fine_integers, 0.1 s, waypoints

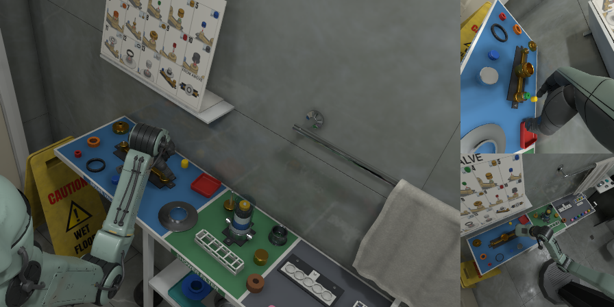R 648 272 109, 41 -19 -89, 44 90 1, 38, tips 19 17 148, 20 95 150, 8 52 89, -14 48 79. Camera 7 -450 988, 61 47 -64, 68 -72 12
64772,27177,10895,6096,26098,-1369,3762,1908,1691,14849,1957,9518,14962,779,5208,8935,-1363,4806,7933

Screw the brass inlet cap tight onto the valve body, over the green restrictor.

62426,19987,11597,7414,26316,-1607,3815,1921,1588,14848,1957,9608,14961,781,5214,8955,-1365,4804,7945
